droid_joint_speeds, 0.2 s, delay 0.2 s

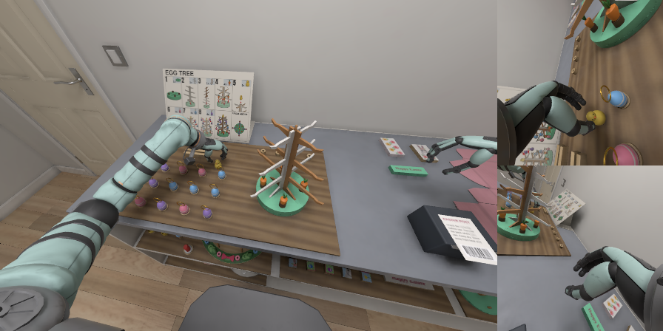R joints 44 86 -29 76 153 -79 -19, 514 -429 185, -3 31 -95, 77 62 18, 28, tips 13 19 105, 20 59 105, 5 60 105. L joints 42 44 -19 97 85 -89 4, 562 217 65, 14 11 -98, -61 79 0, 32, tips 12 -17 104, 20 -61 105, 5 -62 105. Torso joints 243. Base. Head 10 41. Camera 141 13 517, 66 13 -74, 16 -99 -2

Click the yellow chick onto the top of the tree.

[0.00, 0.00, 0.00, 0.00, 0.00, 0.00, 0.00, 0.65, 0.000, 0.000, 0.000, 0.000, 0.000, 0.000, 0.000, 0.000, 0.000, -0.05, -0.04, 0.00, -0.07, -0.03, 0.08, -0.13, 0.78, 0.000, 0.015, -0.005, 0.000, -0.022, 0.001, 0.000, -0.022, 0.001, 0.000, 0.000, 0.000, 0.00, 0.00, 0.00]
